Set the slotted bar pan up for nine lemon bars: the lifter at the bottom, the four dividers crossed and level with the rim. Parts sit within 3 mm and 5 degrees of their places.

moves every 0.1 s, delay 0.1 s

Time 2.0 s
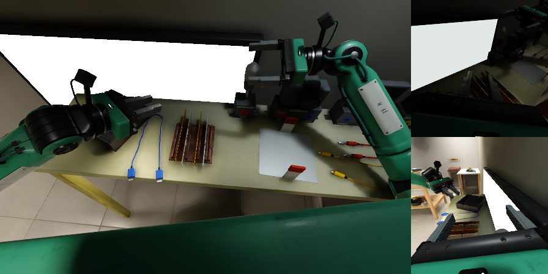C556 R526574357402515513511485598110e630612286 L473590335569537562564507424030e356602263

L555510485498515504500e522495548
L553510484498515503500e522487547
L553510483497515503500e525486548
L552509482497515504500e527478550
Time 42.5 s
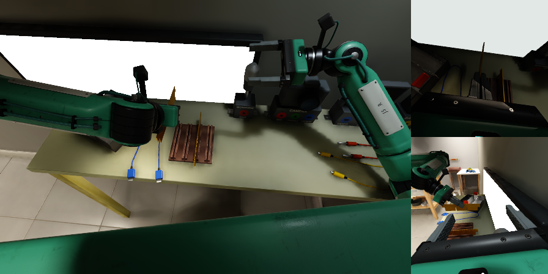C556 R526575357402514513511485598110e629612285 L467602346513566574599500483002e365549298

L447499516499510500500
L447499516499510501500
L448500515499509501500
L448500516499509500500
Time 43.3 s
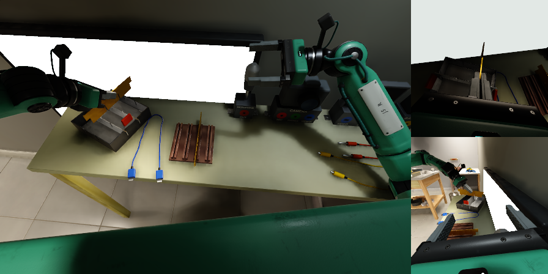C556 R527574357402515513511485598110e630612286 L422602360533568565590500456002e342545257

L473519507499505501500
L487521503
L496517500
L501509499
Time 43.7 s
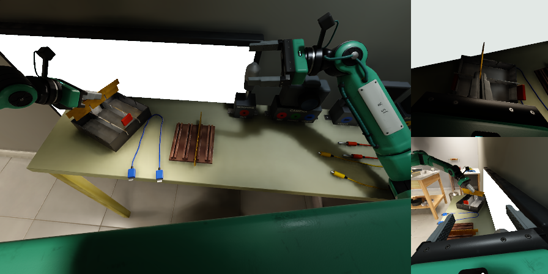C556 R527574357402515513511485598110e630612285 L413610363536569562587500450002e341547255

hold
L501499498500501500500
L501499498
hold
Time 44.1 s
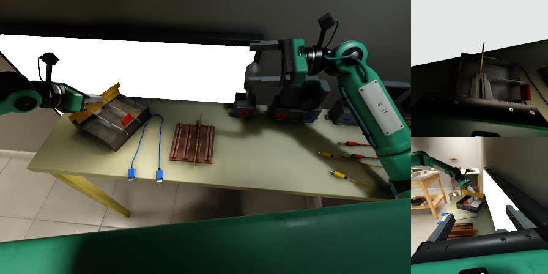C556 R527574357402515513511485598110e630612285 L413611363536569562586500450002e341548255

hold
hold
L501499499
L502499499
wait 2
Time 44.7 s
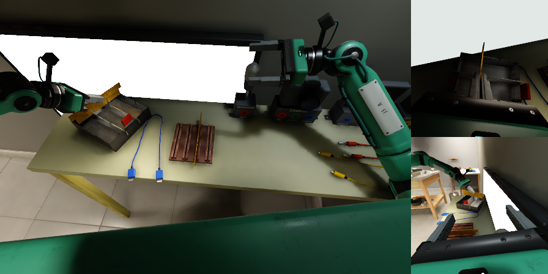C556 R527574357402515513511485598110e630612285 L413611363536569562586500450002e341548256

hold
L500502499
L501506500
L501510500
L500511499
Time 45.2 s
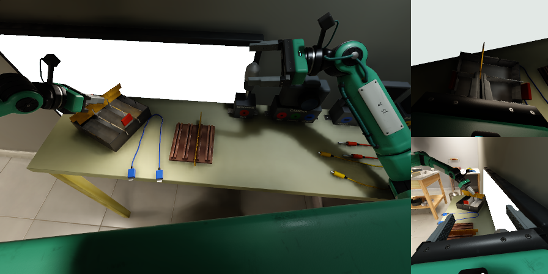C556 R527574357402515513511485598110e630612286 L413613363537569562586500450002e341548257

L500513498
L500513499
L501511501
L502510501
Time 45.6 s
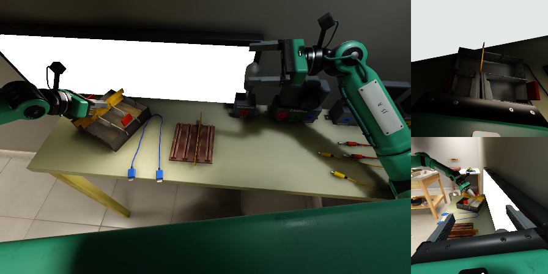C556 R527574357402515513511485598110e630612285 L413619363536569562586500450002e342550258

L501509500502499499500
L500510499503499498500
L499511498504500498500
L499510497504500498500
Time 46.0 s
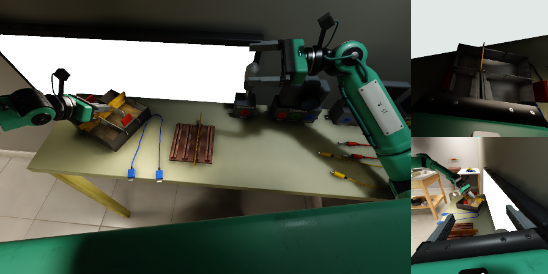C556 R527574357402515513511485598110e630612285 L413624364537567564587499450002e342553258

L499505497503500498500
L500501498
hold
hold
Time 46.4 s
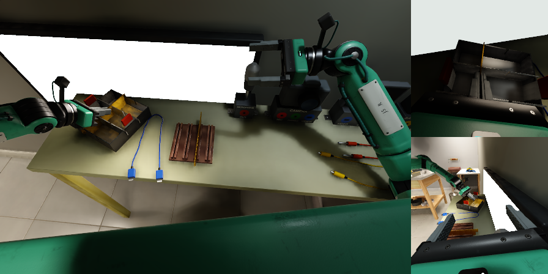C556 R527574357402515513511485598110e630612286 L413626363539564566587499450002e341555257

L500499499
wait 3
L501499499500500500514
hold
hold
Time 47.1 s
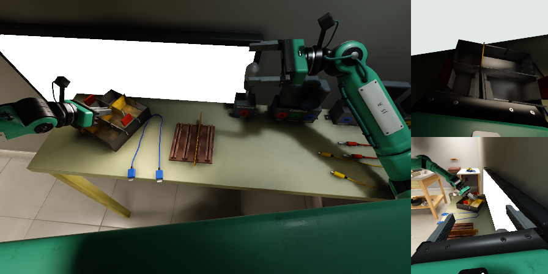C556 R527574357402515513511485598110e630612285 L413626363539564566587499450016e341555257

hold
hold
L500491499
L500480499
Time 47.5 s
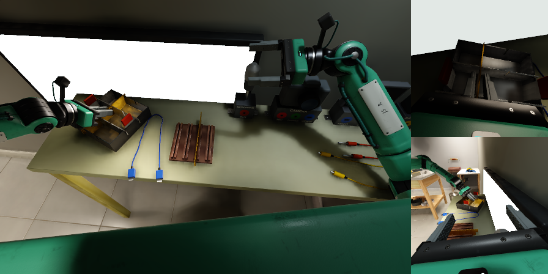C556 R527574357402515513511485598110e630612285 L413626363539564566587499450016e341554257

L501466499
L503456499
L513457495500498500500
L527466490500496500500
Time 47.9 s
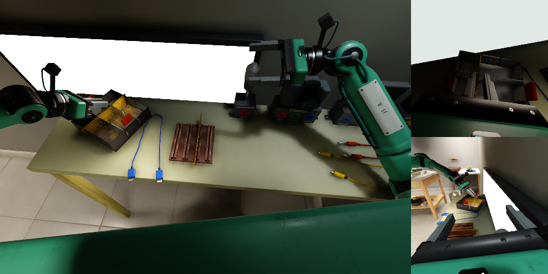C556 R527574357402515513511485598110e630612285 L414611363538564566587499450016e340549254

L539481486501494500500
L547493483501493500500
L550501481501493500500
L550502481501493500500
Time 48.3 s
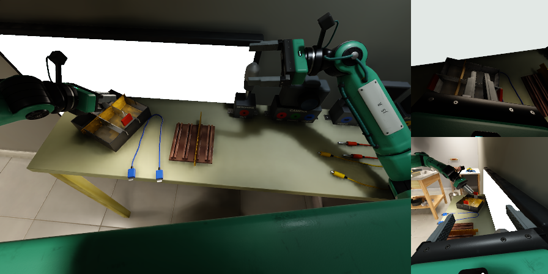C556 R527574357402515513511485598110e630612286 L431604357532564570591500458016e343551263

L551503481501492499500e521508547
L551503481501492499500
L550504481500492500500
L550506481500492500500
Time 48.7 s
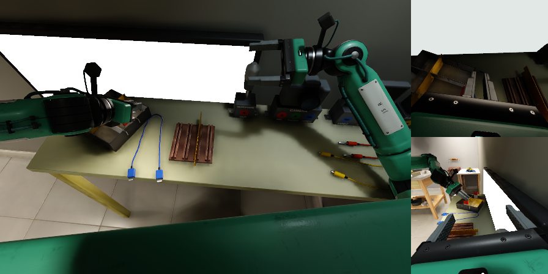C556 R527574357402515513511485598110e630612286 L452606349524563574595500469016e354555284

L549508481501492500500
L550508480501493500500
L549509480501493500500
L547511481501492500500
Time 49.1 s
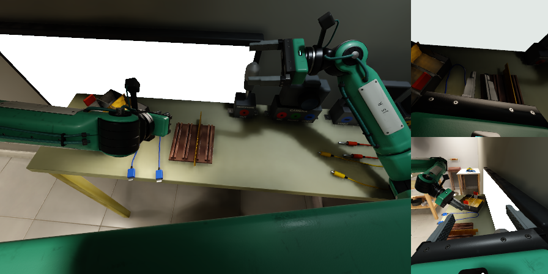C556 R527574357402515513511485598110e630612285 L473609341516562577598500480016e376563307

L541511483500493500500
L536510485500494500500
L526508489501496500500
L517506492501497500500
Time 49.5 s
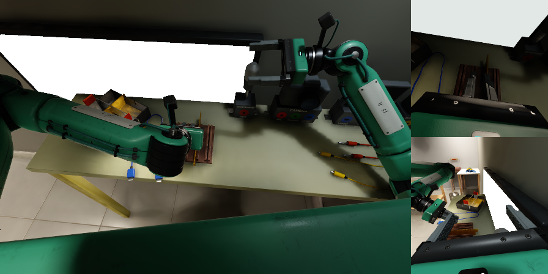C556 R526574357402515513511485598110e629612285 L490614335509562578599500489016e398572319

L508503495
hold
hold
L499499499
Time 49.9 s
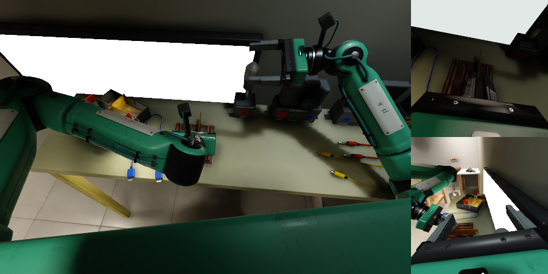C556 R526574357402515513511485598110e629612285 L493615333507561579600500491016e402574320

hold
hold
L498499499
hold
hold
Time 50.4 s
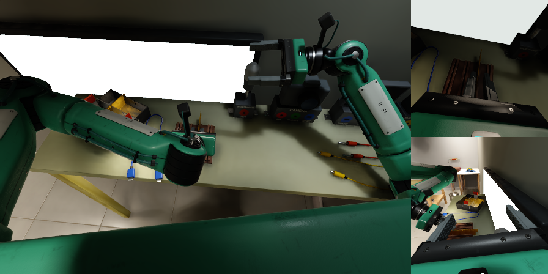C556 R526574357402514513511485598110e630612285 L493615333507561579600500491016e402573320

hold
L500506504
L500513508
L499517509
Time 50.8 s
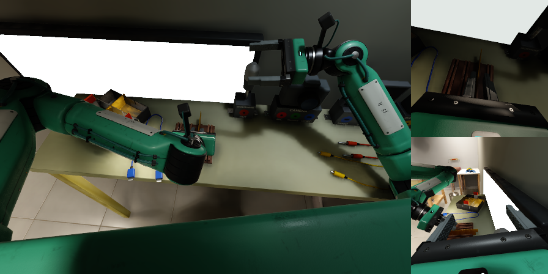C556 R526574357402514513511485598110e629612286 L493618335507561579600500491016e402575320

L499516507
L500514504
L500512502
L500506501
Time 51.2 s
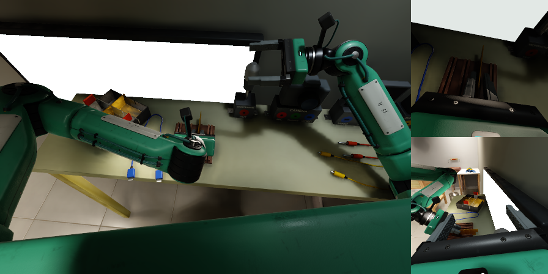C556 R526574357402514513511485598110e630612285 L494624338507561579600500491016e401577319

hold
hold
L499499499500500500484
hold
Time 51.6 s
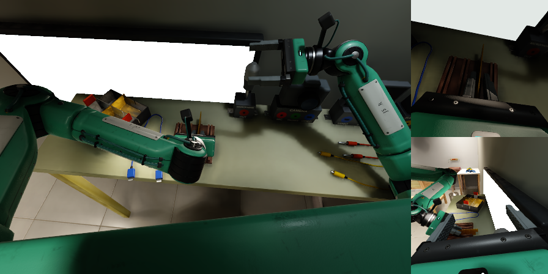C556 R526574357402514513511485598110e630612285 L493625338507561579600500491003e401578319

hold
hold
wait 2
L499488499
L499475499
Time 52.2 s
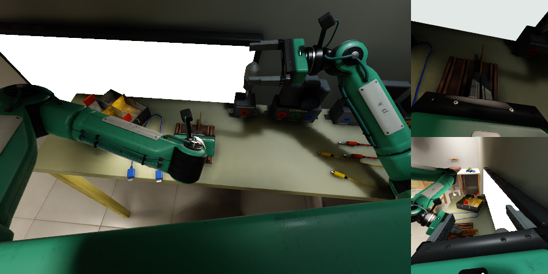C556 R526574357402515513511485598110e630612285 L493623338507562579600500491002e401577319

L499461499
L497454500
L486455503500502500500
L473463507499505500500
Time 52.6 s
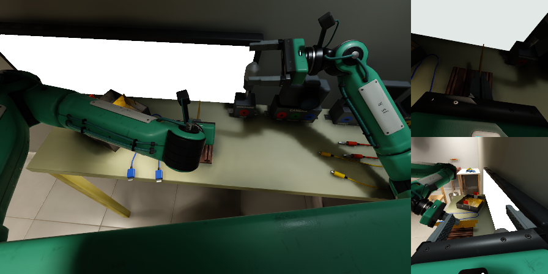C556 R526574357402514513511485598110e629612285 L491606339508562578599500490002e397567319

L458479511499508500500
L450492512499509500500
L447498513499509500500
L447499513499509500500e438487443
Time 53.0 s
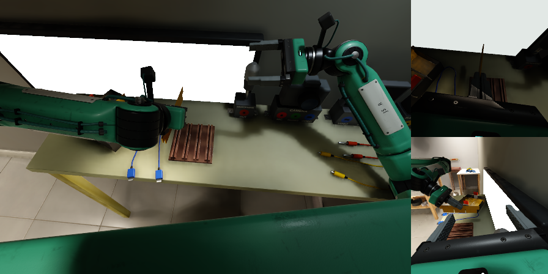C556 R527574357402515513511485598110e630612285 L472601344517563576598500478002e371559303

L447500513499510500500
L447499513499510500500
L447499513498510500500
L447499513498510501500
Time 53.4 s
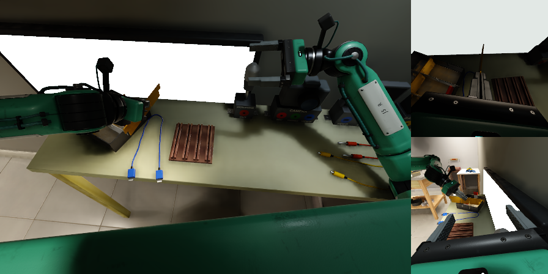C556 R527574357402515513511485598110e630612285 L450601350528565571593500464002e349554276

L447499513499510501500
L450501512499509500500
L460511509499507500500
L473519507500505501500
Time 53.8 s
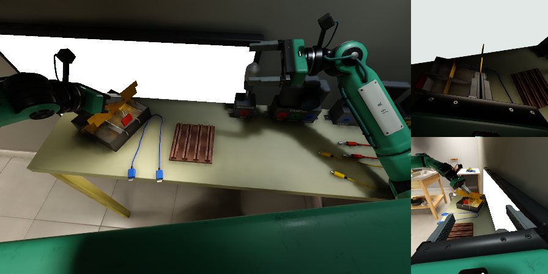C556 R527574357402515513511485598110e630612286 L429603355537566566588499452002e341552258

L486522503
L496517500
L501509498
hold
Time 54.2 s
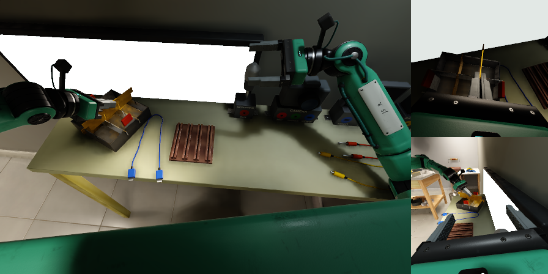C556 R527574357402515513511485598110e630612285 L426611356537566565587500450002e341554256

hold
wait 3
L501499500
hold
hold
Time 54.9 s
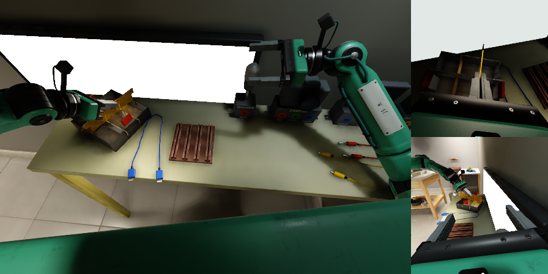C556 R527574357402515513511485598110e630612285 L426611356537566565587500450002e341554257

hold
L501502499
L501506499
L500510499
L500513498
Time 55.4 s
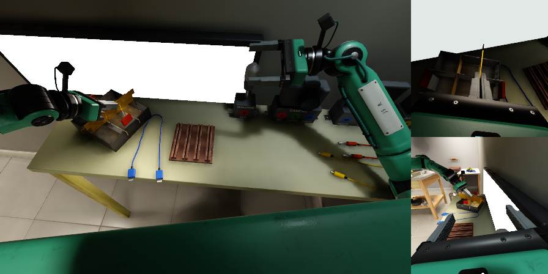C556 R527574357402515513511485598110e630612285 L426613356537566565587500450002e341555257

L500513498
L500513499
L501511501
L502510501
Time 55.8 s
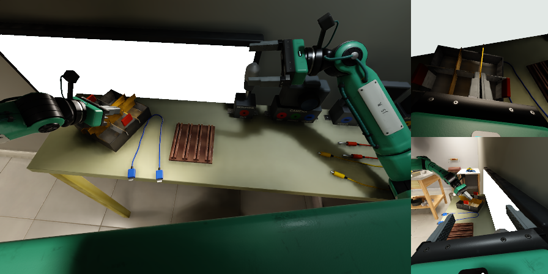C556 R527574357402515513511485598110e630612285 L426619357537566565587500450002e342558258

L501510500501500499500
L500510500502500498500
L499510499504500497500
L499510498505500498500
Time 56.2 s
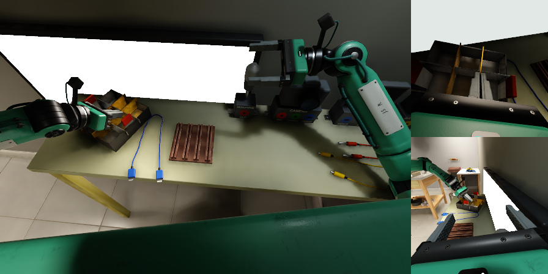C556 R527574357402515513511485598110e630612286 L426623357539564566587499450002e342561258

hold
L500501498
hold
hold
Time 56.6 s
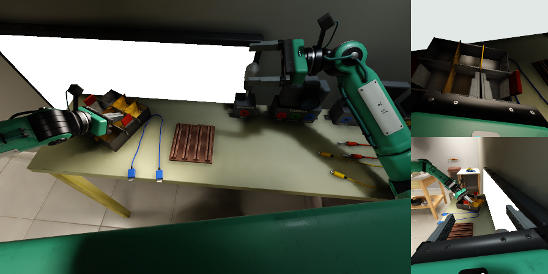C556 R527575357402515513511485598110e630612286 L426625356539561569587500450002e341562257

L500501499500500499514
hold
hold
L501498499500500500500
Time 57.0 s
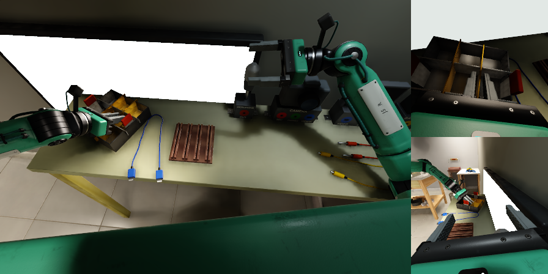C556 R527575357402515513511485598110e630612285 L426626356540561568587499450016e341562257

L501492499
L500482499
L500469499
L500457499e497480495
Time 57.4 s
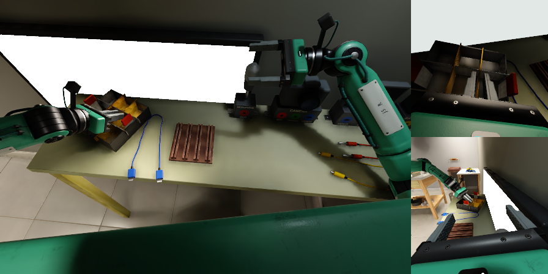C556 R527574357402515513511485598110e630612285 L426619356540561568587499450016e341559255

L497452493e495479488
L490454483
L486462474500500500540
L483473469500500500540
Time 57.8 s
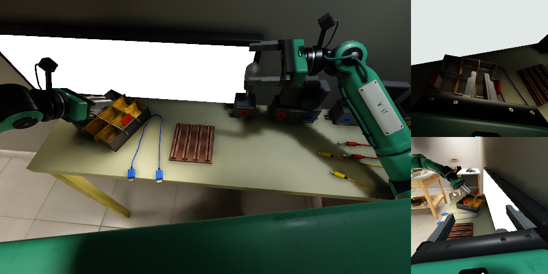C556 R527574357402515513511485598110e630612285 L422601350540561568587499450029e338552245

L485483472500500500540
L489490480500500500540
L494494489500501500540
L498498495500500500521
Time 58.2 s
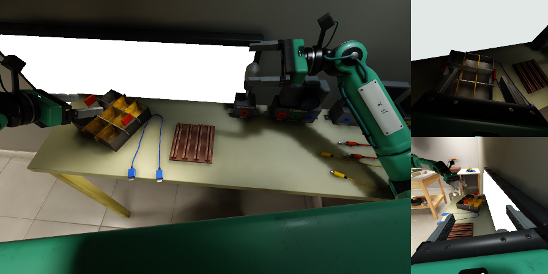C556 R527574357402515513511485598110e630612286 L417595342540561568587500450109e337553232

hold
hold
hold
hold
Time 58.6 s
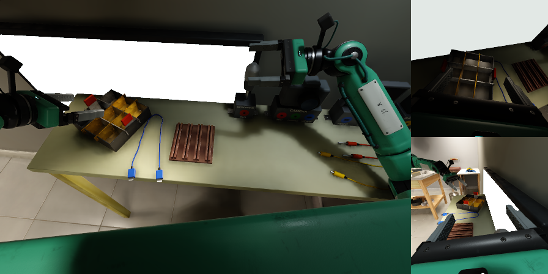C556 R527574357402515513511485598110e630612286 L417596341539561568587499450110e337553232

hold
hold
hold
hold
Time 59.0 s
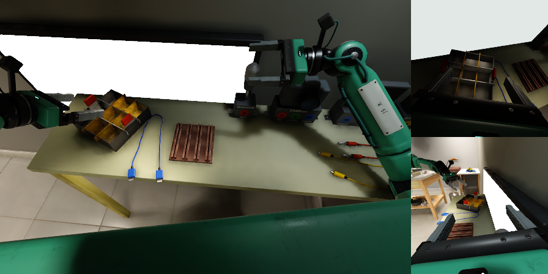C556 R527574357402515513511485598110e630612286 L417596341539561568587499450110e337553232

hold
hold
hold
hold
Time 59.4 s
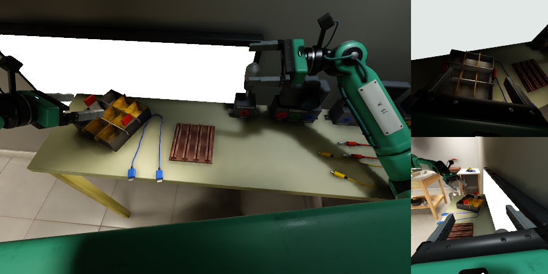C556 R527574357402515513511485598110e630612286 L417596341539561568587499450110e337553232

done
